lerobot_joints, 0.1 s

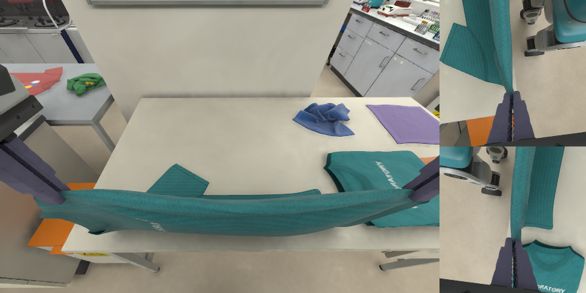R joints 139 80 -112 129 -64 108 -40, 281 -333 1106, -6 0 -100, 100 2 -6, 4. L joints 143 68 -114 133 -56 98 -25, 272 264 1114, -6 0 -100, -100 -2 6, 4. Torso joints 404. Base. Head 0 49. Camera 148 0 1370, 66 0 -75, 0 -100 0
{"right_j1.pos": 139.3, "right_j2.pos": 80.4, "right_j3.pos": -112.0, "right_j4.pos": 129.3, "right_j5.pos": -63.6, "right_j6.pos": 107.6, "right_j7.pos": -39.5, "right_grip.pos": 3, "left_j1.pos": 142.8, "left_j2.pos": 67.7, "left_j3.pos": -113.9, "left_j4.pos": 133.3, "left_j5.pos": -55.8, "left_j6.pos": 97.6, "left_j7.pos": -25.3, "left_grip.pos": 3, "t1.pos": 404.0, "forward.pos": 0.0, "left.pos": 0.0, "turn_left.pos": 0.0, "pan.pos": 0.0, "tilt.pos": 48.7}

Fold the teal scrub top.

{"right_j1.pos": 136.0, "right_j2.pos": 77.7, "right_j3.pos": -113.4, "right_j4.pos": 126.3, "right_j5.pos": -65.5, "right_j6.pos": 105.1, "right_j7.pos": -41.2, "right_grip.pos": 1, "left_j1.pos": 138.9, "left_j2.pos": 65.6, "left_j3.pos": -115.4, "left_j4.pos": 130.0, "left_j5.pos": -58.0, "left_j6.pos": 96.0, "left_j7.pos": -27.6, "left_grip.pos": 1, "t1.pos": 404.0, "forward.pos": 0.0, "left.pos": 0.0, "turn_left.pos": 0.0, "pan.pos": 0.1, "tilt.pos": 48.7}
